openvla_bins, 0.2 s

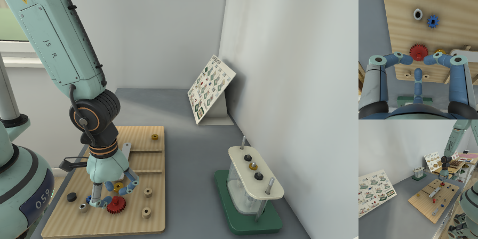R -173 200 506, -3 87 49, 33 -46 82, 26, tips 0 -21 132, 18 11 132, -18 10 132. Base. Camera 492, 4 -87 -49

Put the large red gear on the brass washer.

128 131 130 128 131 130 47 128 128 128 128 128 128 128 128 128 128 128 128
